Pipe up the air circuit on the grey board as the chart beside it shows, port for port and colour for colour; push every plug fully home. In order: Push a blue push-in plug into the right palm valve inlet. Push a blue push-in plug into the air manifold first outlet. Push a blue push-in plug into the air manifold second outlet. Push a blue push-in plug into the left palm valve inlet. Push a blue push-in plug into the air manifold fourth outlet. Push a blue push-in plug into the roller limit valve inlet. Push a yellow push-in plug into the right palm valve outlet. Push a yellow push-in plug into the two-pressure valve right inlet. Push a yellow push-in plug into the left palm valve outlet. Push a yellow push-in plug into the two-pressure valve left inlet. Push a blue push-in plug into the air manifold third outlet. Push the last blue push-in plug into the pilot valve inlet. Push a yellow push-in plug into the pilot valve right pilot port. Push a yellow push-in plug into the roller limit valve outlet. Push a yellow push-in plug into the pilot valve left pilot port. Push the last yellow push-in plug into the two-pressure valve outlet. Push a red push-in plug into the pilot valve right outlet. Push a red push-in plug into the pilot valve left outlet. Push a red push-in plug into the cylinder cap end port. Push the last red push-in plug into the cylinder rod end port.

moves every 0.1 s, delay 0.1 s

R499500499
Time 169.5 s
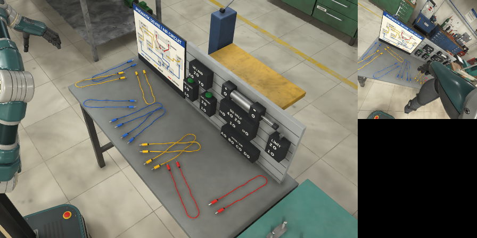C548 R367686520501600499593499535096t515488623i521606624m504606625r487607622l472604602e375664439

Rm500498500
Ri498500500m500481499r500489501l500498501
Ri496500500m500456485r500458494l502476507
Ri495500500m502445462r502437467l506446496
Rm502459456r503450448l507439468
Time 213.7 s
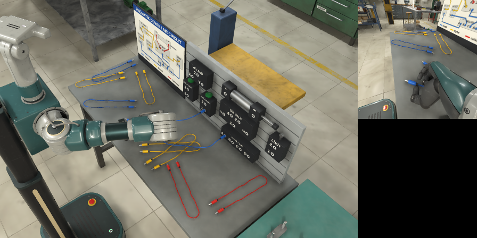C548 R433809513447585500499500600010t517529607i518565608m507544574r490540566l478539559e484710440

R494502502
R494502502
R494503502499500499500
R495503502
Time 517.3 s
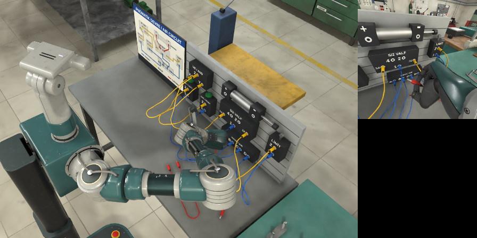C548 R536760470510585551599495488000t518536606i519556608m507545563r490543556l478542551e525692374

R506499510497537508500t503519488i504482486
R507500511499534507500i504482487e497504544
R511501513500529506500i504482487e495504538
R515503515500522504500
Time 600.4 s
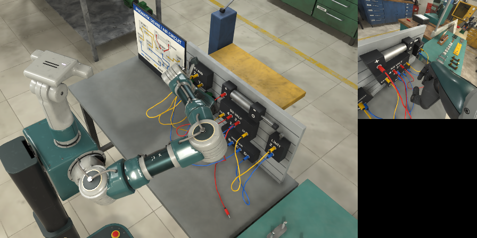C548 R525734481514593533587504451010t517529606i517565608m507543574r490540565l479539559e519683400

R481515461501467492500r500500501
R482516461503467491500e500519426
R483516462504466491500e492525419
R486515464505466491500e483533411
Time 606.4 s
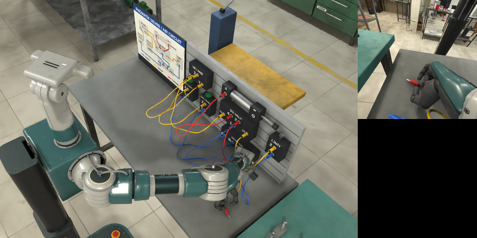C548 R549810417518590460408500461010t517529606i517565608m507543574r490540566l479539559e524724394

R497502496
R498503497500502500500
R498504498
R498505499
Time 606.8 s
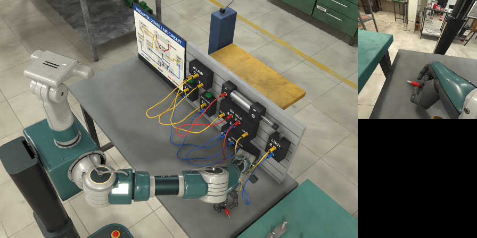C548 R549811415516590459407500464010t517529606i517565608m507543574r490540566l479539559e524724393

R499505500
R499504500
R498504501
R498505500
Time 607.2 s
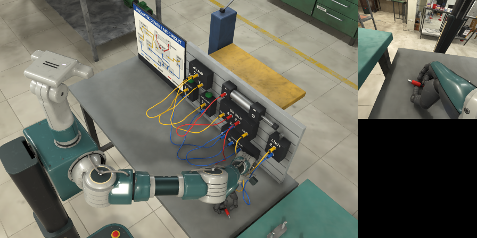C548 R549813415516590459407500464010t517529606i517565608m507543574r490540566l479539559e524726394

R499505500
R499505500
R498499500
hold
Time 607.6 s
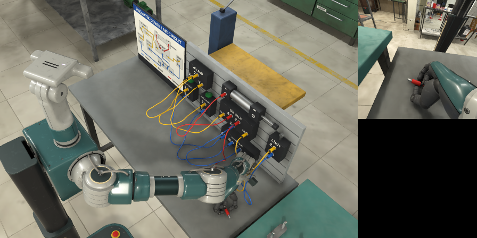C548 R549814415516590459407500464010t518529605i518565607m507543574r490540566l479539559e524727394

Rt499500501
hold
hold
hold
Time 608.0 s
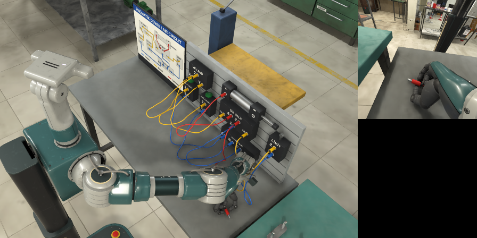C548 R549814415516590459407500464010t518529606i517565608m507543574r490540566l479539559e524727394

hold
Ri500499500
Rt500505500i501495500
hold
Ri501495500
Ri501495500
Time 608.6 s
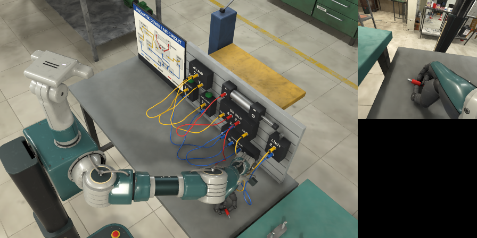C548 R549814415516590459407500464004t518533606i518561608m507543574r490540566l479539559e524727394

Ri500495500
R499500500t500502500i500497500
R499502500t500500499i500498499
R499504500t500503498i501495497m500500498r500501498l500500498
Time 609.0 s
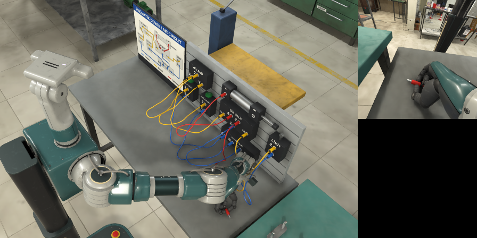C548 R549814415516590459407500464001t518534606i518557608m507543574r490540566l479539559e524727394

Rt500507497i501491496m500500497r500500497
Rm500500497r500500497l501500497
Ri501493497m500500497r500500497
Rt500507497m500500497r500500497l501501498
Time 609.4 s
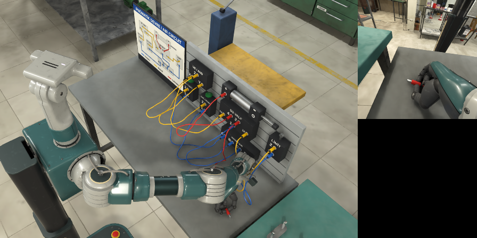C548 R549815415516590459407500464000t518534605i519556607m507543571r490540563l479539557e523728394

Rm500500497r500500497l500500498
Rt501513494i503488493m500500497r500500497l500500498
R499501500t502518490i504483489m500500497l500500498
R499495500m500500497r500501497l500501498
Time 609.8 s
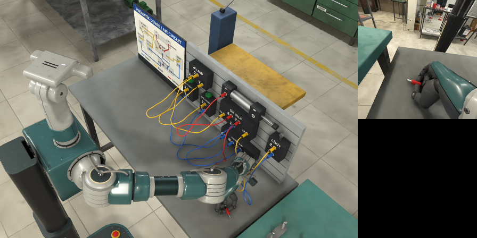C548 R549815415516590459407500464000t518535605i519556607m507544566r490540559l479540554e523728394

R499488500t502519489i504482488m500500497l500501498
R499477500t501517491i503484490m500501498
R498468499t501512494i503488493m500501498r499501498l500501498
R499461499t500508496i501491495m500501498
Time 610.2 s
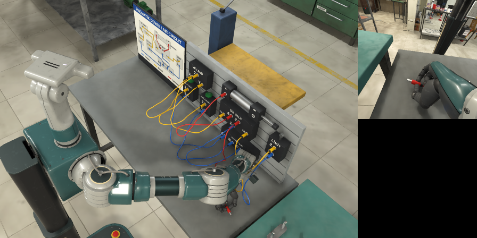C548 R549808415516590459407500464000t518535606i519555608m507544564r490541557l479541552e524725392

R499458500500501500500i502491495m500501499r500501499l500501499e503475489
R498459501500505500500t501509495r500502499e503477493
R496462501499510500500t501509496
R493469502499517500500t501511495i502489494
